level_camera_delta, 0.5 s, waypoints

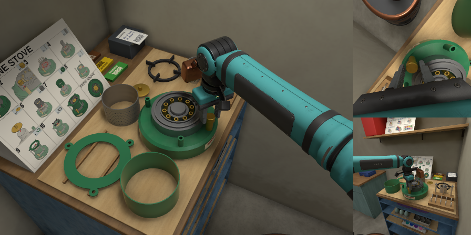R 103 697 611, 1 100 0, -89 0 -45, 38. Camera 827, 0 75 66, 100 0 0

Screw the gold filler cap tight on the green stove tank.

R500499500500361501500
